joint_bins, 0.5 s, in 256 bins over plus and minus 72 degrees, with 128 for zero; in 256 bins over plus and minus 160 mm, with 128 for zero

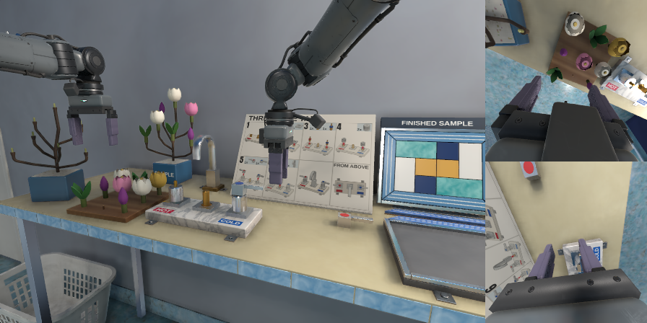R joints -3 38 -17 93 -72 -53 17, 322 -334 122, 0 -1 -100, -96 29 0, 48. L joints -6 1 -11 103 -2 -97 13, 389 172 196, 0 0 -100, 0 -100 0, 94. Torso joints 708. Base. Camera -267 -299 275, 98 9 -20, 9 -100 0

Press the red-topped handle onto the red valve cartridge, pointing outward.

128 141 131 102 145 152 96 129 128 128 128 128 128 128 128 255 128 128 128 128
